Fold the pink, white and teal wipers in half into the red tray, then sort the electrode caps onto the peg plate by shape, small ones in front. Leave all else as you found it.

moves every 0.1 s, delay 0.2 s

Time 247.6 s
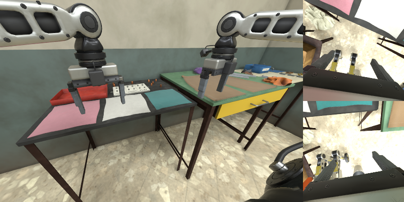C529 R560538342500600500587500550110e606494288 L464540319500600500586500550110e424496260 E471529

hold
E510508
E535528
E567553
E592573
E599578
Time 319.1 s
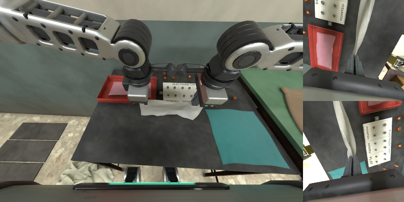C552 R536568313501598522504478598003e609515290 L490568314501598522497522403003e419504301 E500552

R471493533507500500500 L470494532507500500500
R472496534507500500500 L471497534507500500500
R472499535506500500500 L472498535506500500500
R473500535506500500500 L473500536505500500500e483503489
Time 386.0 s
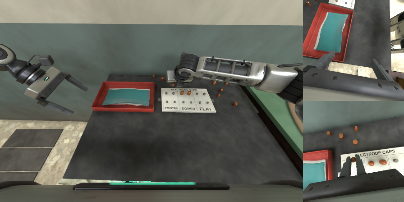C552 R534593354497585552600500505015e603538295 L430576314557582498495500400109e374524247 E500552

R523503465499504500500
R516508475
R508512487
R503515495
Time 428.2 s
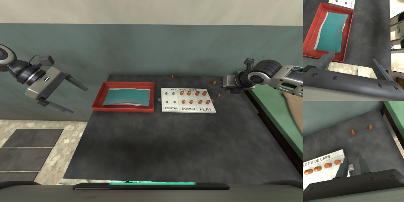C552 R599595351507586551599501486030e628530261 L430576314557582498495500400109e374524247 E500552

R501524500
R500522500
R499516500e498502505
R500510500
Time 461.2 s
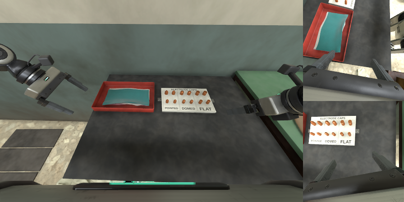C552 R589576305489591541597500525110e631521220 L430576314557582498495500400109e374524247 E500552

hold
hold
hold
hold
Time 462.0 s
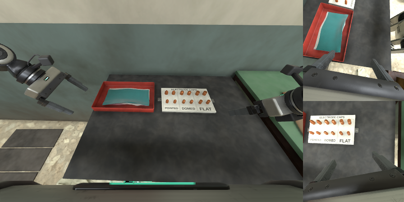C552 R589576305489591541597500525110e631521220 L430576314557582498495500400109e374524247 E500552

hold
hold
hold
hold
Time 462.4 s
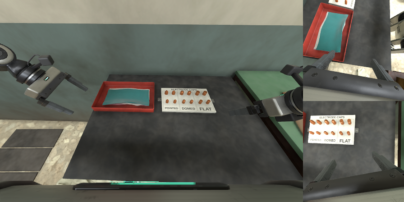C552 R589576305489591541597500525110e631521220 L430576314557582498495500400109e374524247 E500552

done
